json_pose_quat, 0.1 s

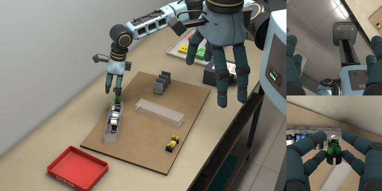R 489 -486 128, 18 2 -98, -39 -92 -9, 23, tips 19 -20 131, 19 19 131, -19 20 131, -19 -20 131. L 462 196 634, 0 0 -100, 0 -100 0, 112, tips 19 66 131, 19 -66 131, -19 -66 131, -19 66 131. Base. Camera 766 705 1040, -25 -75 -61, -95 32 0
{"right": {"position": [0.489, -0.486, 0.128], "rotation": [0.029, -0.975, 0.203, -0.088], "gripper": 0.023, "thumb": [0.019, -0.020, 0.131], "index": [0.019, 0.019, 0.131], "middle": [-0.019, 0.020, 0.131], "ring": [-0.019, -0.020, 0.131]}, "left": {"position": [0.462, 0.196, 0.634], "rotation": [0.001, -1.000, 0.000, 0.000], "gripper": 0.112, "thumb": [0.019, 0.066, 0.131], "index": [0.019, -0.066, 0.131], "middle": [-0.019, -0.066, 0.131], "ring": [-0.019, 0.066, 0.131]}, "base": [0.000, 0.000, 0.000]}

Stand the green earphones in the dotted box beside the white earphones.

{"right": {"position": [0.489, -0.486, 0.116], "rotation": [0.041, -0.977, 0.201, -0.063], "middle": [-0.019, 0.016, 0.129], "ring": [-0.019, -0.014, 0.130]}, "left": {"position": [0.462, 0.197, 0.634]}}
